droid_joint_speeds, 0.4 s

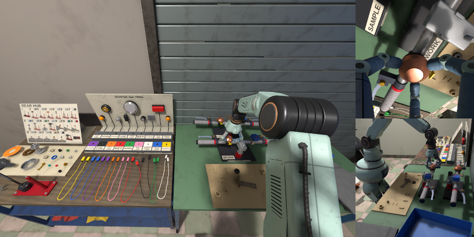R joints 13 37 80 2 56 168, 554 -137 147, -1 0 -100, -100 4 1, 44, tips 0 -32 135, 26 15 132, -25 15 132. Torso joints 279. Base. Camera 58 207 740, 77 -2 -64, -3 -100 0

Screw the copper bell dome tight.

[0.00, -0.02, -0.01, -0.01, 0.02, -0.71, 0.64, 0.000, -0.037, 0.024, 0.043, 0.027, 0.026, -0.048, 0.022, 0.027, 0.000, 0.000, 0.000, 0.000]
